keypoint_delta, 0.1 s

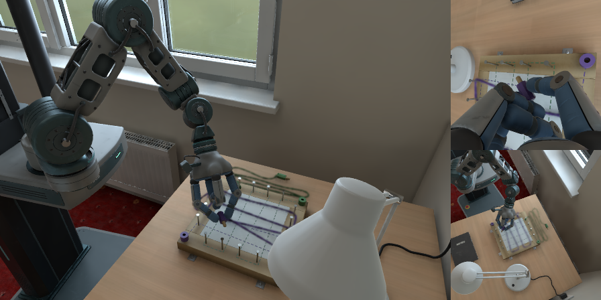R -14 573 540, 22 77 -60, -26 64 73, 0, tips 0 21 128, 14 0 156, 0 -19 96, -17 0 157. Base. Camera 665, 0 57 82, 100 0 0

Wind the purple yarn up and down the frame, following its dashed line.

R474499520497502501497502501t500507492i488500494m500495500r513501493 B500500500
